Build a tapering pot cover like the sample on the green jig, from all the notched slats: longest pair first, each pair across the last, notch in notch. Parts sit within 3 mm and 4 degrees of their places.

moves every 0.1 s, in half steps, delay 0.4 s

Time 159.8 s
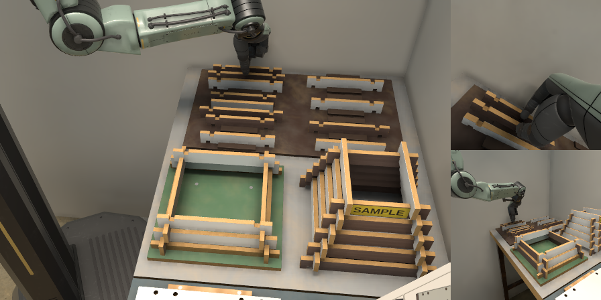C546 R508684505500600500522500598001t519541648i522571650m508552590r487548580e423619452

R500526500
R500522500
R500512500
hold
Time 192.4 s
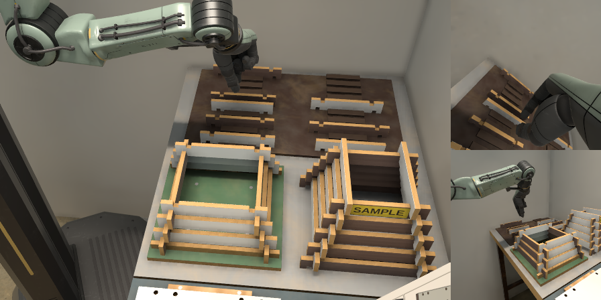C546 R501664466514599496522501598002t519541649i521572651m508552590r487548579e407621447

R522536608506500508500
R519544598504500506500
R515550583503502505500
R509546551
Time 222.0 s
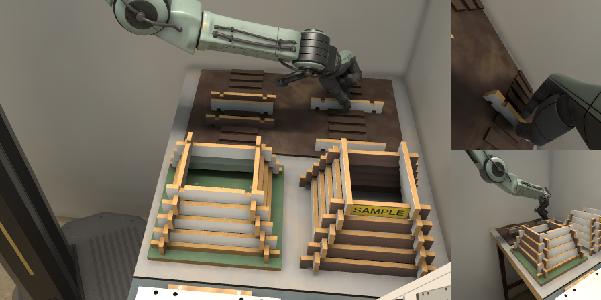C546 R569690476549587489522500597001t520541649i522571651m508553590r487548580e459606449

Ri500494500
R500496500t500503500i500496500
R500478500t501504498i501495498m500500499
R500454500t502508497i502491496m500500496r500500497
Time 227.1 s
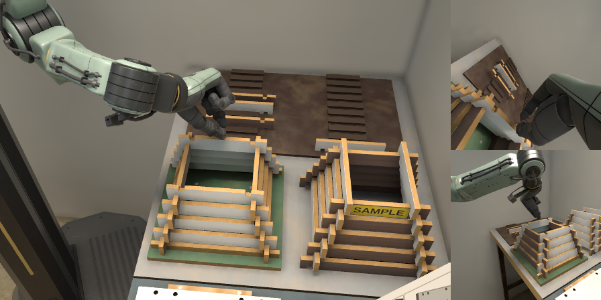C546 R493653422548588498520491597001t519541649i522570651m508554577r487551569e403621450

R524528596504500520500r500500502
R524532600503500522500m499501502
R524536602503500524500m499501502
R526546603503500522500
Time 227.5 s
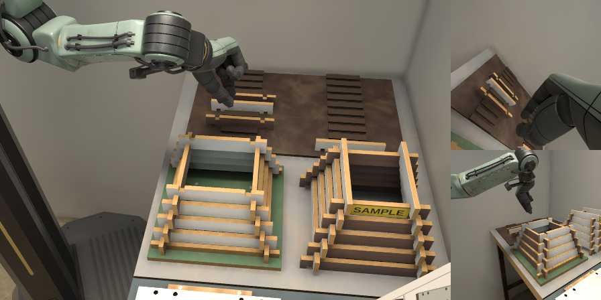C546 R498655444534594498521494598001t519541649i521571650m508552585r487549578e402621449

R525560598503500522500
R520576582504500520500
R516582562503500516500
R508572534503500509500
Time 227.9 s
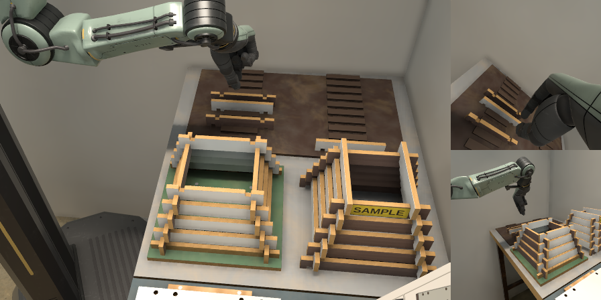C546 R502662466516599498522498598001t519541649i521572650m508552589r487549579e409621447

R503552511
R499528502
hold
hold
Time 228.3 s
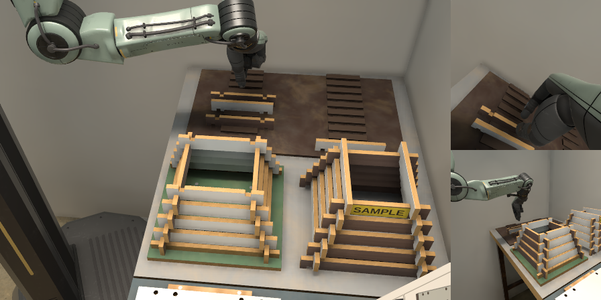C546 R505679483501600499522501598001t519541649i521572650m508552590r487549580e418620448

hold
R501512498
R501522498499500502500
R502524501
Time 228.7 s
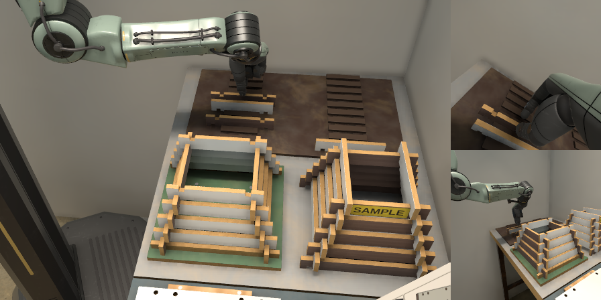C546 R505684484500600500522500598001t519541649i521572650m508552590r487549580e418620448

R502522501
R500514500
hold
hold
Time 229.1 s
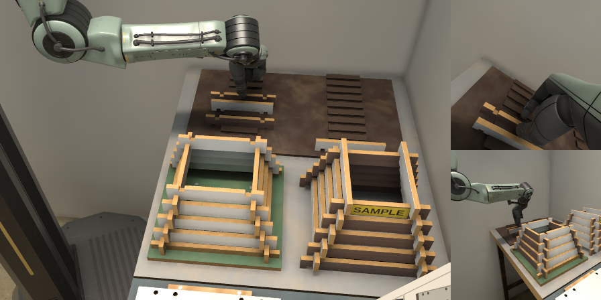C546 R505687483500600500522500598001t519541649i521572650m508552590r487549580e419620448

R500500500t500501500
R500502500t500505500i500497500
hold
R500496500t500505500i500496500
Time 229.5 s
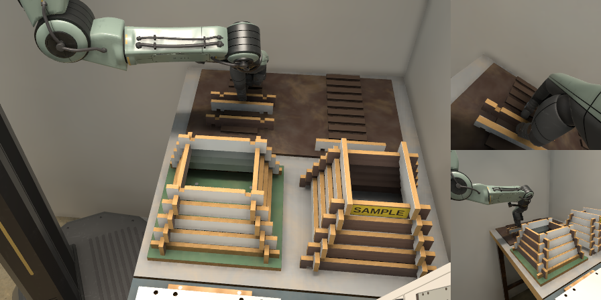C546 R506690483500600500522500598001t519541649i521572650m508552590r487549580e419620448

R500474500t500501500i500499500
R500448500500502500500t501505498i501495498m500500498r500500499
R499418496500510500500t501508497i501491497m501500496r500500496
R498396487502520501500t501510497
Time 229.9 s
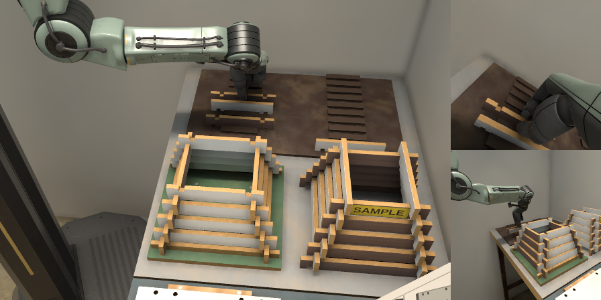C546 R506690483500600500522500598000t519545649i521570650m508552590r487549580e419620448

R497390463502532501500t501510497i502491497m500500496r500500496
R497400438502542501500m500500496r500500497
R493422412502550501500m500500496r500500497
R491444392499556502500i501491497m500500496r500500497
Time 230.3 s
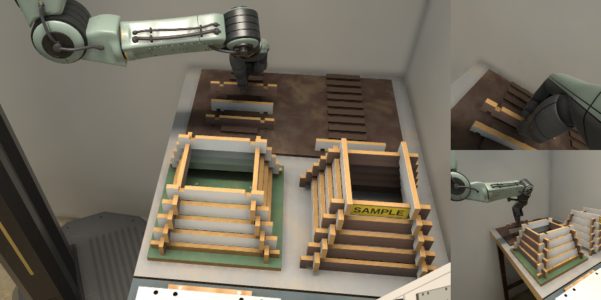C546 R506675483500600500527500596000t519545648i522569650m508552587r487549577e416620448

R489464383499560502500m500500496r500501497
R484476381500562500500
R474480380498562499500m500500497r500501497
R464480383498562499500
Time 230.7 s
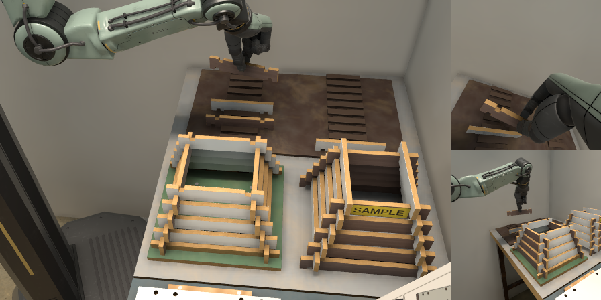C546 R505655467501600502558498581000t519546648i522569650m508552582r487549573e407621447

R454482388498562499500m500501498r500501498
R443482389498562499500
R434482392498558499500
R428486399497552501500
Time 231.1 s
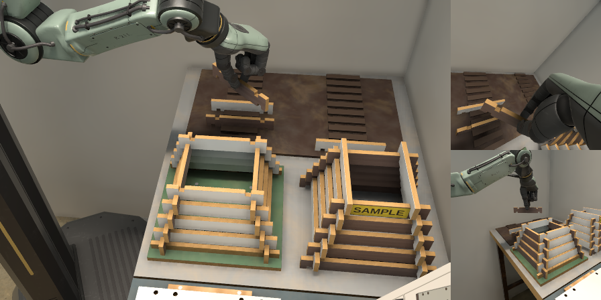C546 R500649441502600502589497546000t519546648i522569650m508553578r487550569e397620451

R430496404497544501500
R437510415496536501500
R461526445497524503500
R482538477497510503500
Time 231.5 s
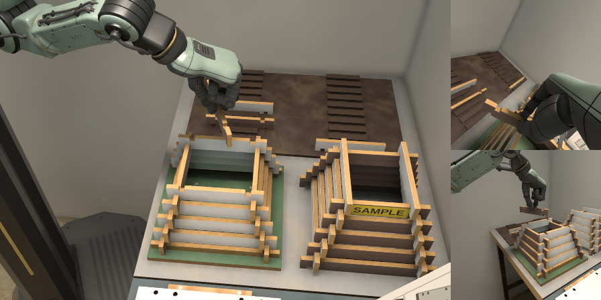C546 R487645417505600502600495502000t519546648i522569650m508554577r487551568e390619460

R494528492
R498510499497502501500
R500500500
hold
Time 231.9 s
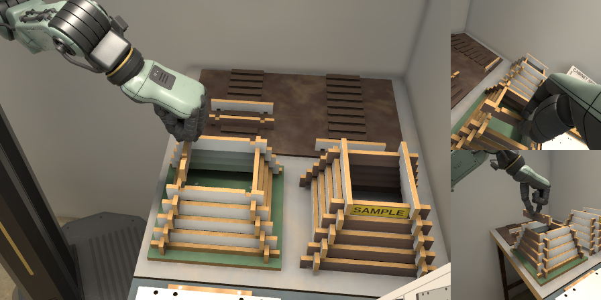C546 R477648401505600501598495480000t519546648i522569650m508554577r487551568e390618466

hold
R500506500501502503500
R502514501501504503500
R503518499
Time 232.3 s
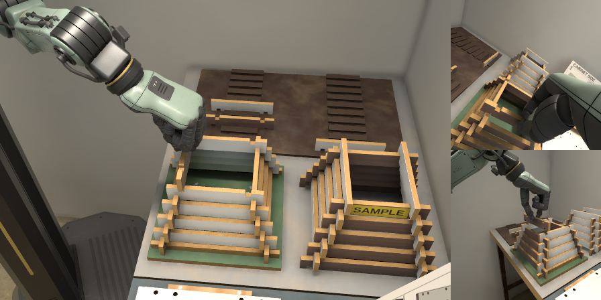C546 R476650401504600499598496479000t519546648i522569650m508554577r487551568e390618466

R501518498
R498516499
R498516499
R500516500
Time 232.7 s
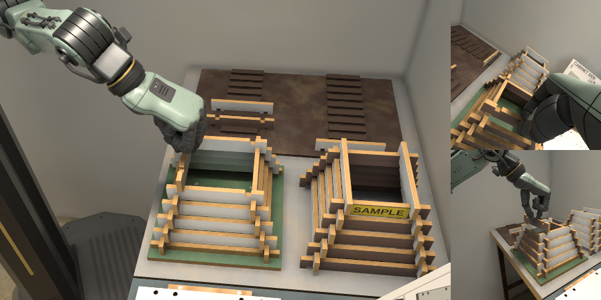C546 R476652401503600500597497477000t519546648i522569650m508554577r487551568e389618466

R499514502
R500508500
R500504500
hold
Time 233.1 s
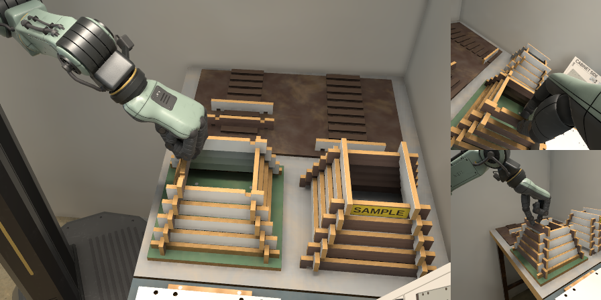C546 R476656401503600500597497477000t519546648i522569650m508554577r487551568e389617467

hold
R500502500502500501500t501505499i500496499
Rt500501500i500500501
R500502500t500499500i500501500
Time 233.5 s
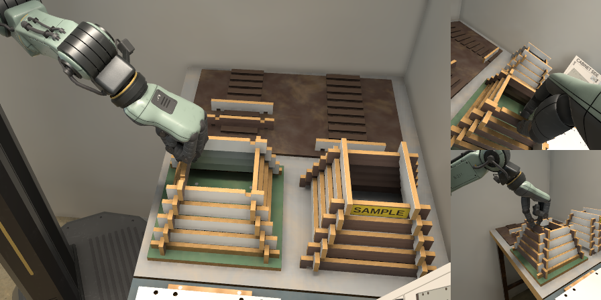C546 R476657401503600500597497477000t519546648i522569650m508554577r487551568e389617467

R500498500
R499478502499498502500t500499500i500500499
R504458508499494502500
R519454538500478500500t500499500i500501500m500500501r500500501
R534460570500462500500t501498500m500499506r500498505
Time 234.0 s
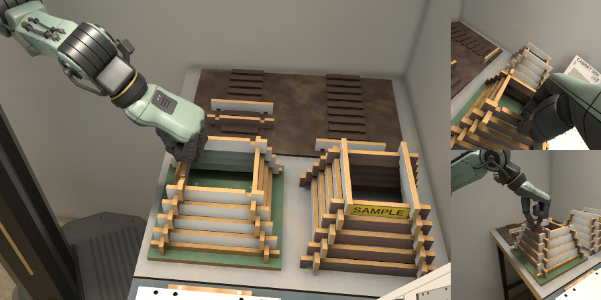C546 R476657401503600501597497477000t519544649i522570650m508553577r487551568e389617467

R541484589500450500500m500499505r500499506
R543508596502442501500m500497506r500499507
R544522592502438501500t500499500m500500507r500499506
R542524585502438501500r500499505
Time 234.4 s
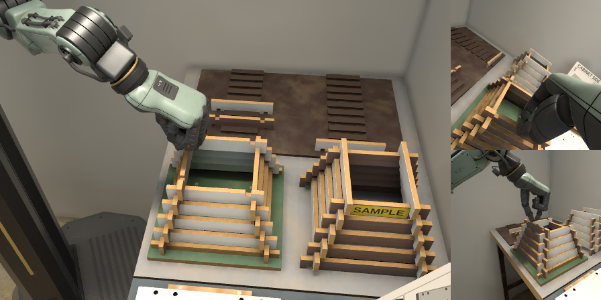C546 R479649407503600500599497489000t519543649i522571650m508553577r487551569e389618463

R539528582502440501500m499502504
R537530581502440501500m499501502
R537534581502440501500
R536542579503440499500m500500501
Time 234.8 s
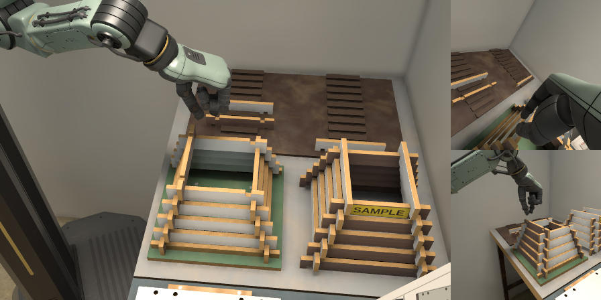C546 R488651427501600500595499533000t520542649i522571650m508551586r487549577e392619455

R534554576503440499500
R531568573503440499500
R525582560503446499500
R517588543502454501500
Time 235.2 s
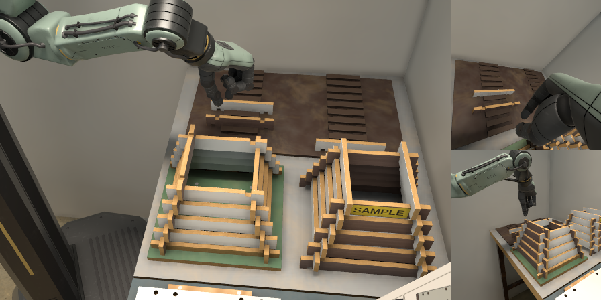C546 R496658445500600499570501571001t520541649i522571650m507553589r487548579e402621449

R511574525503468499500
R503552509501484498500
R499526502501494498500
hold
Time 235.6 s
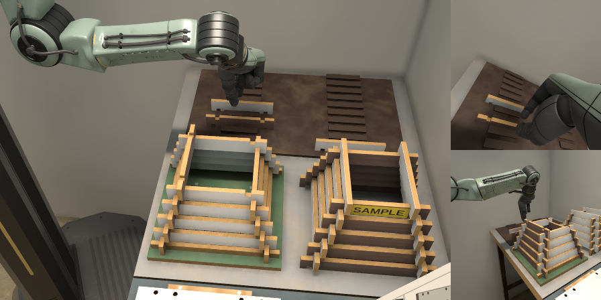C546 R502675460499600499534501594001t520541649i522571650m508553589r487548579e414620446

hold
R501512498500500500500
R501524498
R501526498
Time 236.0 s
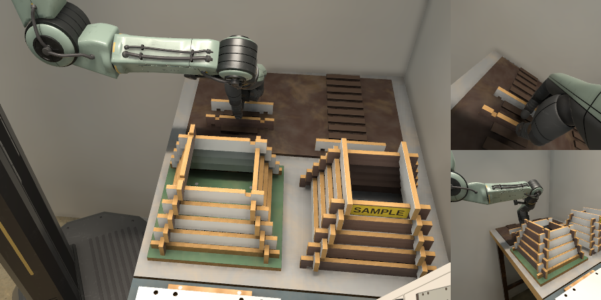C546 R503684462500600500522500597001t520541649i522571650m508553589r487548579e417620445

R500524500
R500514500
hold
hold
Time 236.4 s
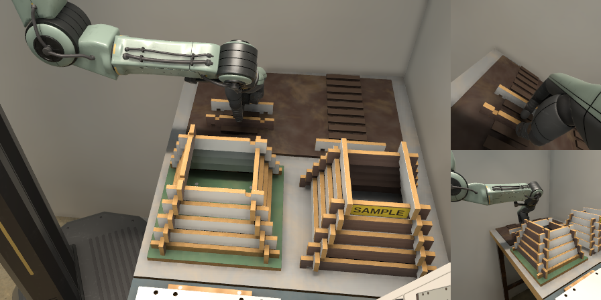C546 R503687462500600500522500597001t520541649i522571650m508553589r487548579e417620445

hold
Rt500502500
R500502500t500505500i500496500
Rt500505500
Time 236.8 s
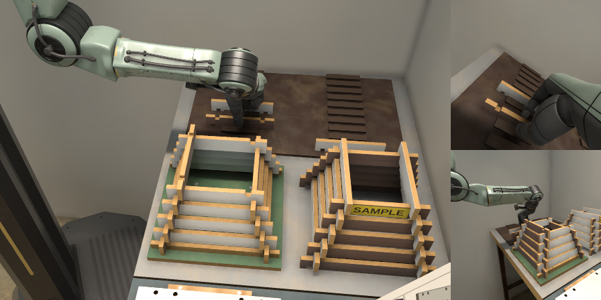C546 R503690462500600500522500597001t520542649i522571650m508553589r487548579e418620445

R500496500t500505500i500496500
R500476500t500503499i500498499
R500454500500502500500t501507497i501494497m500500497r500500498
R499426497500508500500t501510496i502490496m500500496r500500496
R500406494502518501500
R500396479502534501500m500500496r500500496
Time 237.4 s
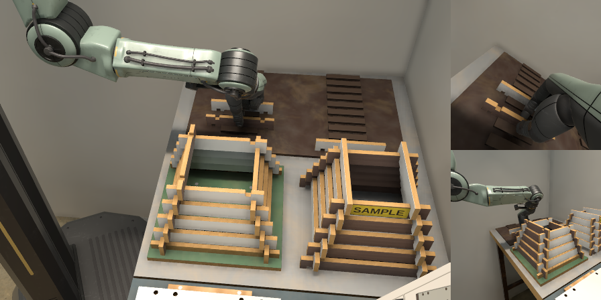C546 R503689462500600500522500597000t519545649i521570651m508553589r487548579e417620445

R502398463502546501500m500500496r500500497
R503408446502554501500r500500497
R502424435501556503500m500500496r500501497
R502440427502558501500
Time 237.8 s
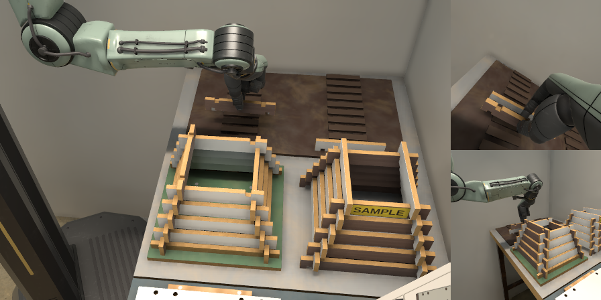C546 R503671460501600501533499594000t520546648i522569650m508553586r487549576e413620446

R503452419500558500500m500500496r500501497
R502464415500558500500
R503472413500558500500m500501497r500501497
R504476409498558499500
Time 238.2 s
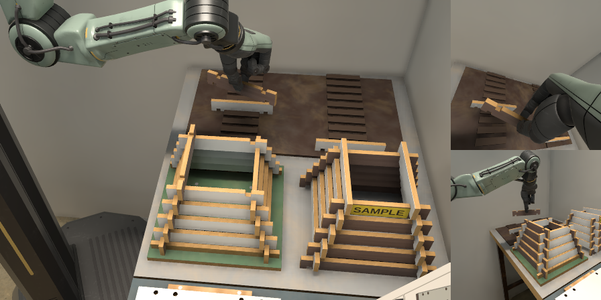C546 R504652448501600502568498573000t520546648i522569650m508553581r487549571e408621447

R505480405498558499500
R503486400498556499500m500500499r499501499
R504494396498556499500
R504512403498550499500
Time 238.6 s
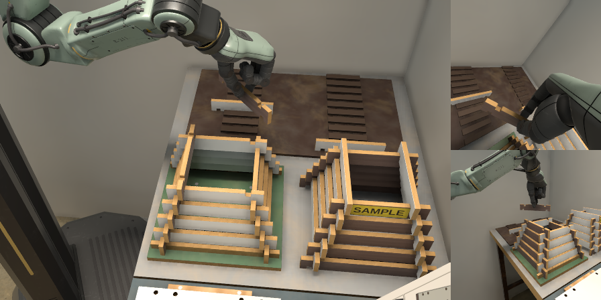C546 R504644429502600502593497536000t520546648i522569650m508554577r487550568e406621447

R504534417498538499500
R503542451496522499500
R501540484496510499500
R500526500
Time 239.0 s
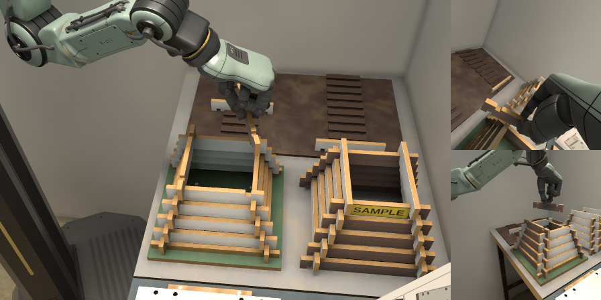C546 R505642407504600502600496494000t520546648i522569650m508554576r486551567e408621446

R499508502498502499500
hold
hold
R499508497501502503500
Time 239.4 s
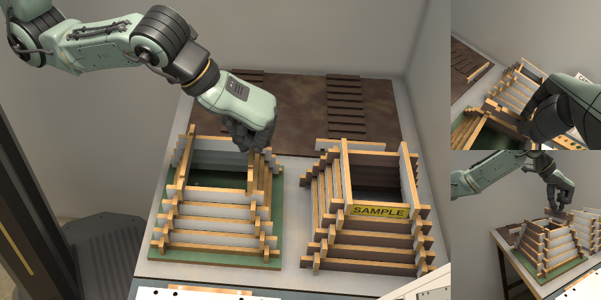C546 R506650398504600501598496480000t520546648i522569650m508554576r486551567e406621447

R499514497
R501516498501502503500
R501516498
R500516500
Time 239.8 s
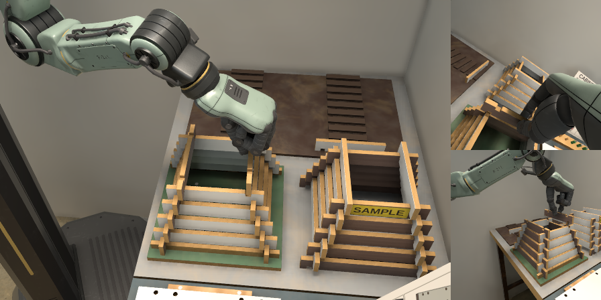C546 R506650398504600500598496479000t520546648i522569650m508554576r486551567e406621447

R500516500
R500516500
R498514499
R497508501
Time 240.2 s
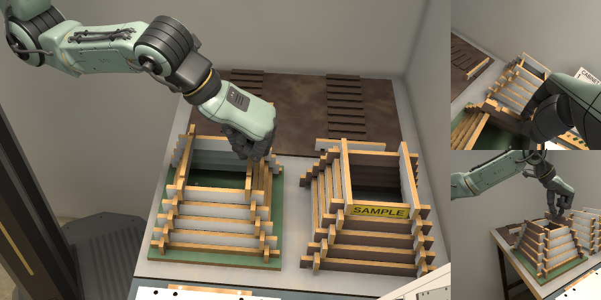C546 R506654397502600501597498478000t520546648i522569650m508554576r486551567e406621447

hold
R500502500
hold
Rt502506498i501493498
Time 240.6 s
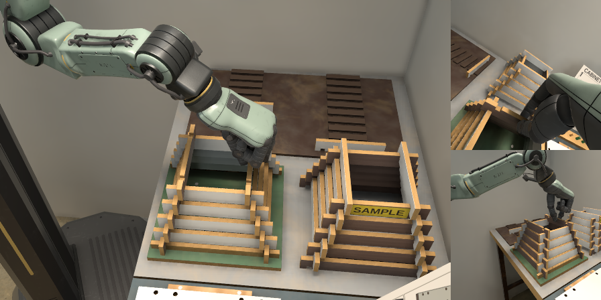C546 R506657397502600501597498478000t520546648i522569650m508554576r486551567e405621447

R500500500t500502499i500498499
Rt500499500i500501500
R500498500
R500494500
R502476501500498500500
R508456507497492501500
R541452528491478501500
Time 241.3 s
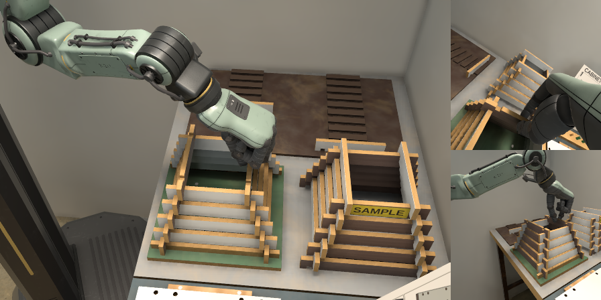C546 R506657397502600501597498478000t520544648i522571650m508554576r486551567e406621447

R574460551487462502500
R591486563485450501500
R596508567481444500500
R590520567480440496500
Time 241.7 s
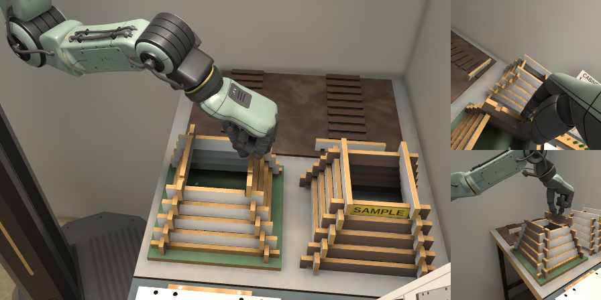C546 R507651399502600499598498483000t519544648i522571650m508554576r486551567e407621446

R583524562483440494500
R578526559484440491500
R576528558483440488500t500498500m500500502r500498504
R575534556483440486500t500497500m500499508r501497507
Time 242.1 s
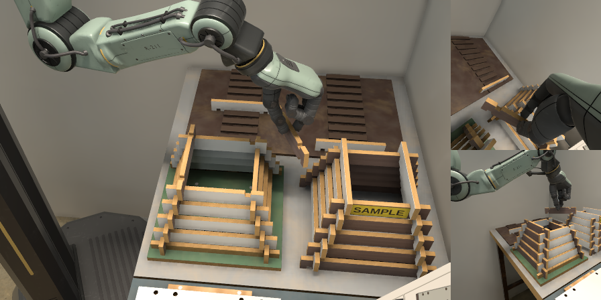C546 R530650414505599484596499528000t519544648i522571650m508554576r486551567e423619440

R571540554486440485500i499501500m500499506r501498509
R564550550490444484500m500497506r501499507
R557560544491448482500m500498505r500500505
R545566536492454485500r500500503
